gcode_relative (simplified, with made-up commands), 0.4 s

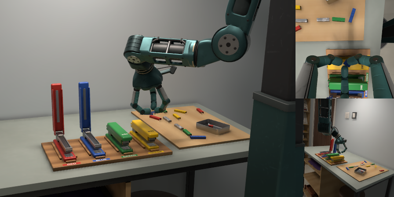R 375 152 106, 4 -23 -97, -86 49 -16, 15, tips 0 -15 135, 14 8 137, -14 8 136. Base. Camera -759 659 473, 89 -38 -25, -39 -92 3

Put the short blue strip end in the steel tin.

G91 G1 X14.0 Y-110.7 Z-12.9 A-1.1 B0.5 C-16.4 S11.9
